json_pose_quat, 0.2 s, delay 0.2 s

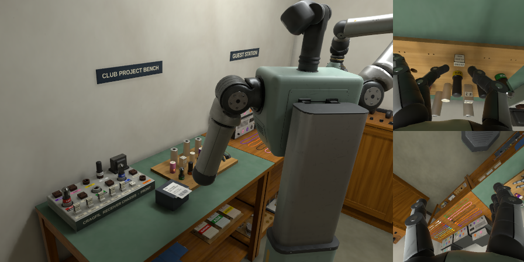R 416 -340 500, 0 0 -100, 0 100 0, 126, tips 0 -75 145, 23 74 147, 0 74 147, -23 74 147. L 510 208 71, 20 17 -96, -66 76 0, 36, tips 0 28 145, 23 -101 131, 0 -26 146, -23 -99 132. Base. Camera -843 501 845, 91 -14 -38, -14 -99 4
{"right": {"position": [0.416, -0.340, 0.500], "rotation": [0.001, 0.000, -1.000, -0.001], "gripper": 0.126, "thumb": [0.000, -0.075, 0.145], "index": [0.023, 0.074, 0.147], "middle": [0.000, 0.074, 0.147], "ring": [-0.023, 0.074, 0.147]}, "left": {"position": [0.510, 0.208, 0.071], "rotation": [0.125, -0.347, 0.928, 0.046], "gripper": 0.036, "thumb": [0.000, 0.028, 0.145], "index": [0.023, -0.101, 0.131], "middle": [0.000, -0.026, 0.146], "ring": [-0.023, -0.099, 0.132]}, "base": [0.000, 0.000, 0.000]}

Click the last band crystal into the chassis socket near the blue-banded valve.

{"right": {"rotation": [0.000, 0.000, -1.000, -0.001]}, "left": {"position": [0.510, 0.209, 0.054], "gripper": 0.026, "thumb": [0.000, 0.021, 0.143], "index": [0.023, -0.101, 0.130], "middle": [0.000, -0.015, 0.143], "ring": [-0.023, -0.102, 0.130]}}
